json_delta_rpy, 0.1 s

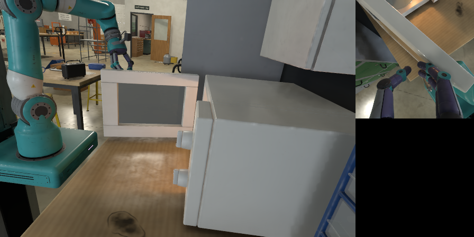R 307 167 253, 42 -26 -87, -53 -85 0, 12, tips 0 -14 122, 10 12 123, -10 13 123. Camera 558 -603 398, -5 93 -37, 99 9 8

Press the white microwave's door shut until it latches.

{"arm": {"position": {"x": 4.6, "y": -17.8, "z": 0.5}, "rotation": {"roll": 0.1, "pitch": 0.0, "yaw": 1.4}, "grip": 0.12}}
